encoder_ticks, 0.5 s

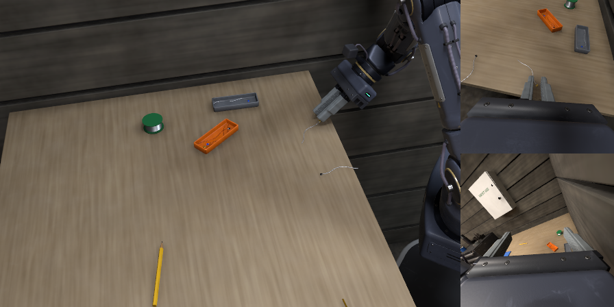R joints -7 -3 0 112 80 42 96, 465 -69 351, 58 81 -7, 73 -55 -41, 110. L joints -45 48 -1 108 112 -72 140, 443 62 26, 49 58 -65, 76 -64 0, 14. Torso joints 381. Camera 3 1052 903, 43 -60 -68, -84 -54 -5
1966,2012,2052,3321,2963,2524,3141,110,1531,2589,2032,3272,3317,1228,3644,14,381

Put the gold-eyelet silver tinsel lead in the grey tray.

1966,2012,2052,3320,2963,2524,3141,110,1536,2607,2028,3269,3310,1239,3656,0,381
